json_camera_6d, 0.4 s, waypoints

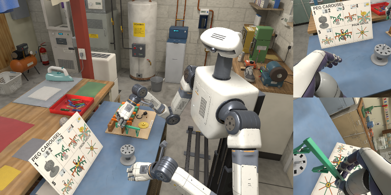R -146 155 1230, -45 69 57, -30 48 -82, 5, tips 15 36 124, 24 56 125, 6 56 125, -10 43 56, -22 42 51. L -13 341 975, 8 50 86, 99 8 -14, 96, tips 15 12 123, 21 -106 124, 4 -106 125, -13 -107 122, -28 -104 102. Base. Camera 1016, 1 -86 -51
{"right": {"position": [-0.146, 0.155, 1.230], "rotation": [0.840, 0.542, 0.008, -0.303, 0.482, -0.822], "gripper": 0.005, "thumb": [0.015, 0.036, 0.124], "index": [0.024, 0.056, 0.125], "middle": [0.006, 0.056, 0.125], "ring": [-0.010, 0.043, 0.056], "little": [-0.022, 0.042, 0.051]}, "left": {"position": [-0.013, 0.341, 0.975], "rotation": [0.137, -0.864, 0.484, 0.987, 0.081, -0.136], "gripper": 0.096, "thumb": [0.015, 0.012, 0.123], "index": [0.021, -0.106, 0.124], "middle": [0.004, -0.106, 0.125], "ring": [-0.013, -0.107, 0.122], "little": [-0.028, -0.104, 0.102]}, "base": [0.000, 0.000, 0.000]}

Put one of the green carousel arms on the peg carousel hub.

{"right": {"position": [-0.109, 0.241, 1.204], "rotation": [0.838, 0.546, 0.003, -0.308, 0.478, -0.822], "gripper": 0.000, "thumb": [0.016, 0.048, 0.120], "index": [0.023, 0.050, 0.123], "middle": [0.006, 0.051, 0.123], "ring": [-0.010, 0.044, 0.055], "little": [-0.022, 0.042, 0.051]}, "left": {"position": [-0.013, 0.340, 0.974], "rotation": [0.137, -0.865, 0.483, 0.987, 0.082, -0.135], "gripper": 0.096, "thumb": [0.015, 0.012, 0.123], "index": [0.021, -0.106, 0.124], "middle": [0.004, -0.106, 0.125], "ring": [-0.013, -0.107, 0.122], "little": [-0.028, -0.104, 0.102]}, "base": [0.000, -0.001, 0.000]}
